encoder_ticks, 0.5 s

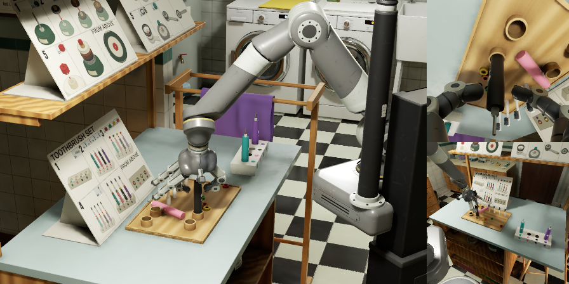R joints -66 30 -10 111 -36 46 -1, 418 388 952, 31 -15 -94, 43 90 0, 39, tips 0 -32 158, 30 124 157, 0 30 160, -30 125 157. Torso joints 788. Camera -1172 1296 1867, 79 -48 -38, -52 -86 0
1295,2393,1931,3305,1640,2572,2038,39,0,-32,158,30,124,157,0,30,160,-30,125,157,788

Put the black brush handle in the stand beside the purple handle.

1296,2391,1932,3308,1642,2568,2038,29,0,-27,158,30,124,157,0,25,160,-30,125,157,788
